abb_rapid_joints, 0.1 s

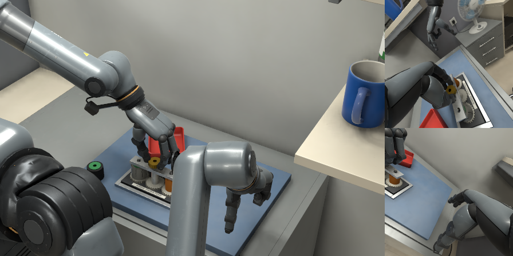R joints -13 31 6 141 25 -89 21, 435 -336 121, 0 0 -100, 100 -6 0, 96, tips 17 -13 122, 29 106 123, 6 107 125, -13 40 67. L joints 99 41 -102 105 109 -26 -16, 498 -94 105, 1 0 -100, -5 100 0, 20, tips 17 -29 123, 25 -67 125, 6 -65 124, -13 -41 58. Torso joints 634. Camera -315 -601 885, 72 37 -59, 46 -89 1
T_ROB_R: MoveAbsJ [-12.8,31.4,6.4,141.3,25.3,-89.2,20.6], vmax, fine, tool0;
T_ROB_R: g_MoveTo 96.0;
T_ROB_R: Set_thumb [16.8,-12.9,121.8];
T_ROB_R: Set_index [29.1,106.0,123.5];
T_ROB_R: Set_middle [5.6,107.0,124.6];
T_ROB_R: Set_ring [-13.1,39.9,67.0];
T_ROB_L: MoveAbsJ [98.9,40.8,-102.0,105.3,109.4,-26.3,-16.1], vmax, fine, tool0;
T_ROB_L: g_MoveTo 20.1;
T_ROB_L: Set_thumb [16.7,-29.2,123.0];
T_ROB_L: Set_index [25.3,-66.5,124.9];
T_ROB_L: Set_middle [5.6,-65.1,123.8];
T_ROB_L: Set_ring [-13.4,-41.1,58.2];
Set_torso [633.7];

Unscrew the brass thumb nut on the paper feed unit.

T_ROB_R: MoveAbsJ [-12.8,31.4,6.3,141.2,25.3,-89.1,20.6], vmax, fine, tool0;
T_ROB_R: Set_thumb [16.8,-12.7,121.9];
T_ROB_R: Set_ring [-12.9,39.9,66.9];
T_ROB_L: MoveAbsJ [103.9,40.2,-108.3,107.9,103.5,-20.1,-3.2], vmax, fine, tool0;
T_ROB_L: g_MoveTo 5.2;
T_ROB_L: Set_thumb [18.7,-42.4,119.5];
T_ROB_L: Set_index [24.4,-56.4,122.3];
T_ROB_L: Set_middle [5.6,-60.1,122.3];
T_ROB_L: Set_ring [-13.2,-41.3,57.9];
